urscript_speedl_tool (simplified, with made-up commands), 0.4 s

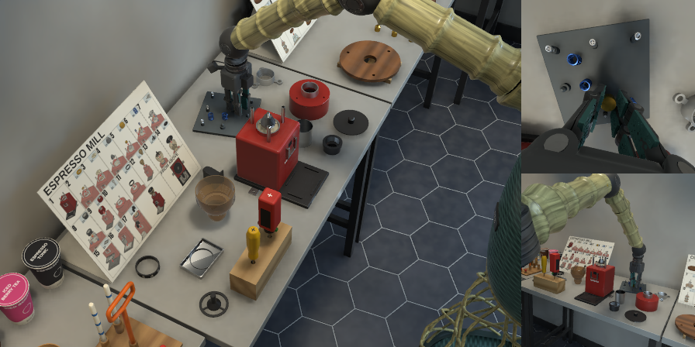R -74 1409 1498, 0 100 1, 59 -1 81, 21. Base. Camera 1452, 0 75 66, 100 0 0

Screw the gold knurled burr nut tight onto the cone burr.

speedl(in_tool([-0.049, -0.015, -0.171, 0.00, 0.00, -0.59]), a=5)
rq_move(218)
set_base([0.000, 0.000, 0.000])
